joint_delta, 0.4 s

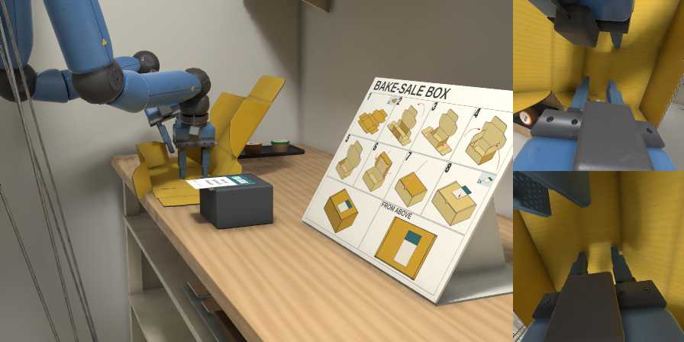R joints -35 14 78 8 -84 -46, 441 79 877, 3 18 -98, 99 -15 0, 45. L joints 5 -9 110 20 -87 -106, 436 171 932, 28 -32 -91, -93 16 -34, 34. Torso joints 805. Base. Camera -77 -1403 1196, 41 89 -20, 91 -42 -1

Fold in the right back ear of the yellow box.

R499501470504530497501 L503506492502499497500 T499 B500500500
